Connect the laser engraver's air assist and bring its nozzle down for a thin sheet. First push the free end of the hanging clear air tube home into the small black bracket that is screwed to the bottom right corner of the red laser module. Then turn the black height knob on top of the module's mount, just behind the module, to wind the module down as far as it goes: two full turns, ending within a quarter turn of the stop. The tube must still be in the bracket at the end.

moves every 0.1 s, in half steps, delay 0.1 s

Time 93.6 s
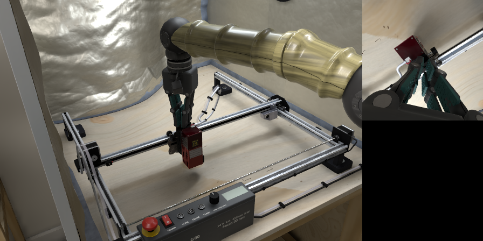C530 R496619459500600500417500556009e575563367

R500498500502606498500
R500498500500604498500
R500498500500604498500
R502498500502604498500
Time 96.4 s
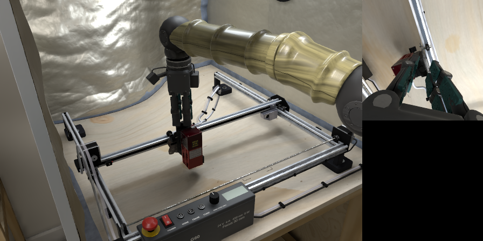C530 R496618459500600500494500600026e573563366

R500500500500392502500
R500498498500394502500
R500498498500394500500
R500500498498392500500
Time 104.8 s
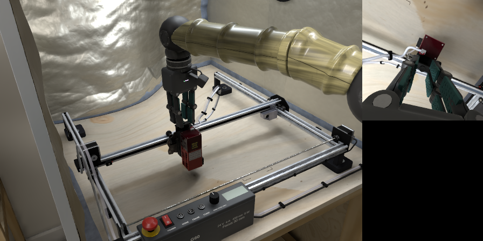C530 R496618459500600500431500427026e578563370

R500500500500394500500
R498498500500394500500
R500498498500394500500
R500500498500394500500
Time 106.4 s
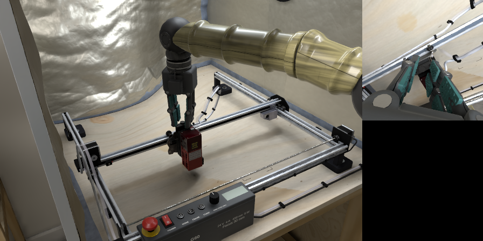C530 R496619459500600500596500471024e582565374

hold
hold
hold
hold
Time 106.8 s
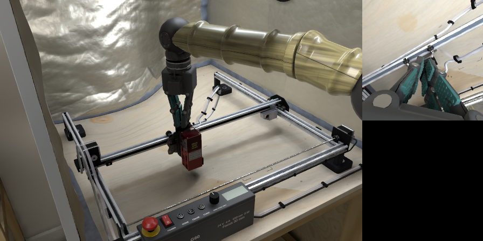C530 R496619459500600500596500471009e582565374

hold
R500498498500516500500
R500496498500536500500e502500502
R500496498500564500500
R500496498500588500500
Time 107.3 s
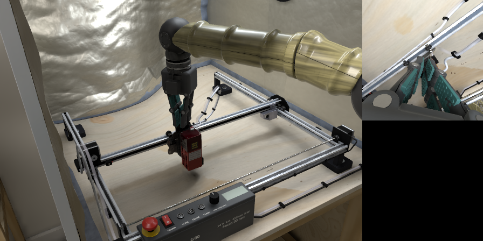C530 R496619459500600500584500446009e582565374

R500496498500598500500
R500496498500600498500
R500496498500600498500
R500496498500602498500
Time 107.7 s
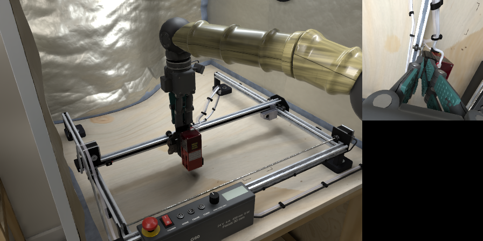C530 R496619459500600500525500403009e580564373

R500498498500602498500
R500498498500602498500
R500498498500600498500
R500498500500600498500
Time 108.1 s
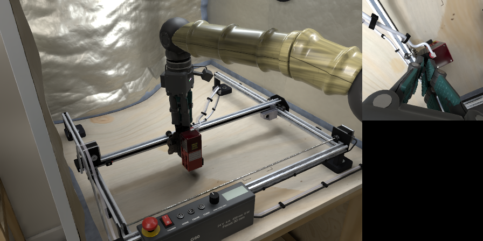C530 R496619459499600500451499413009e579563371

R500498500500602498500
R500498500500602498500
R502498498500600498500
R502498498500600498500e497496495
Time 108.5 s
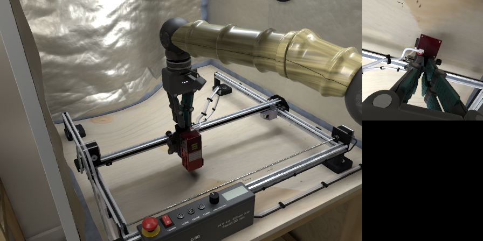C530 R496619459499600500404499471009e577563369

R502498498500600498500
R500498498500600498500
R500498498500600498500
R500498498500602498500
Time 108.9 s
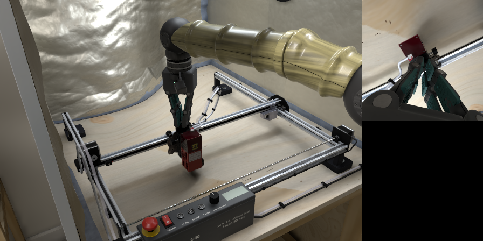C530 R496619459499600500411499545009e575562368

R500498498500600498500
R500498500500600498500
R500498500500600498500
R500498498500602498500
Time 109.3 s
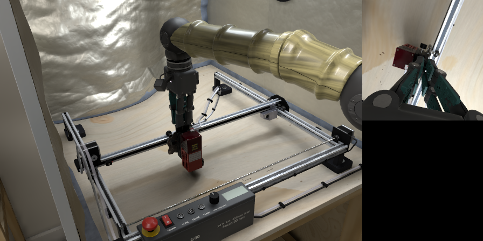C530 R496619459499600500467500594009e573562366

R500498498500600498500
R502498498500594498500
R500498498500558498500
R500498498500522498500
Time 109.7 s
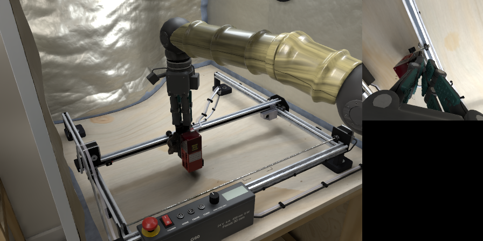C530 R496619459499600500528500596009e572562365

hold
hold
R500498498500498498517
hold
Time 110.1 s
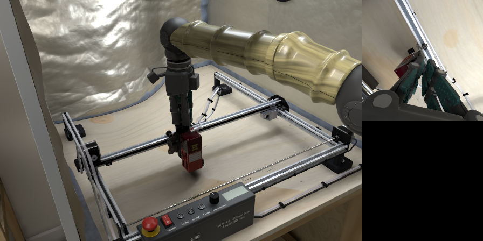C530 R496619459500600500530500595010e571562365

hold
hold
hold
hold
hold
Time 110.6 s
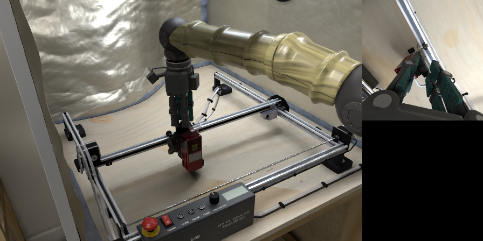C530 R496619459500600500529500596026e571563364

R500478500500500500509
R500454500
R502436500
R500434500
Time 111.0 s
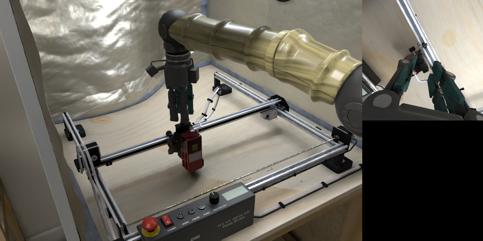C530 R496610459500600500529500596035e572563365

R500458500
hold
hold
hold
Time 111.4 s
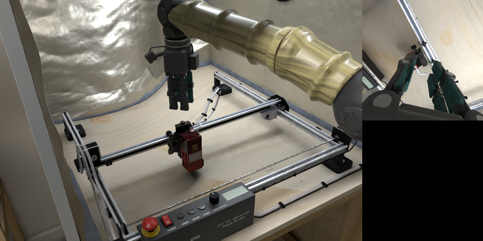C530 R496605459500600500529500596035e572566366

hold
hold
hold
hold
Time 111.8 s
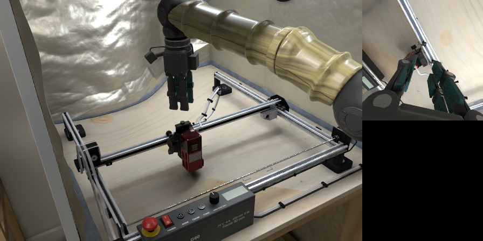C530 R496605459500600500529500596035e572566366

hold
hold
hold
hold
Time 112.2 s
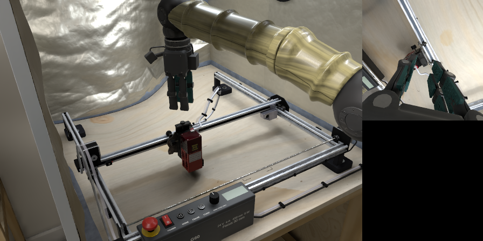C530 R496605459500600500529500596035e572566366

done
